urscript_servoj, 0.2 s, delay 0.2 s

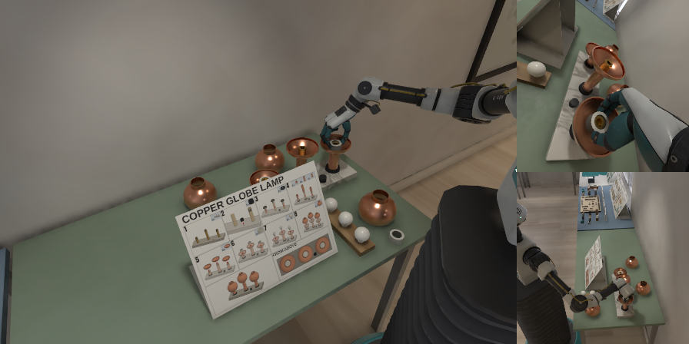R joints 5 57 82 80 -62 -42, 430 -515 156, -1 0 -100, 87 49 -1, 35, tips 15 20 124, 24 70 125, 6 69 125, -10 41 57, -22 41 51. Torso joints 454. Base. Camera 315 512 857, 30 -71 -64, -94 -35 -5
servoj([0.0888, 0.9983, 1.4357, 1.4006, -1.0849, -0.7281])
rq_move(163)
set_thumb([0.015, 0.020, 0.124])
set_index([0.024, 0.070, 0.125])
set_middle([0.006, 0.069, 0.125])
set_ring([-0.010, 0.041, 0.057])
set_little([-0.022, 0.041, 0.051])
set_torso([0.454])
set_base([0.000, 0.000, 0.0000])

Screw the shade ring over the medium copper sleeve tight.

servoj([-0.1356, 0.9967, 1.6804, 0.8495, -0.8615, 0.2211])
rq_move(203)
set_thumb([0.018, 0.042, 0.118])
set_index([0.022, 0.056, 0.122])
set_middle([0.006, 0.057, 0.121])
set_ring([-0.010, 0.043, 0.056])
set_little([-0.021, 0.041, 0.052])
set_base([0.000, 0.000, -0.0003])
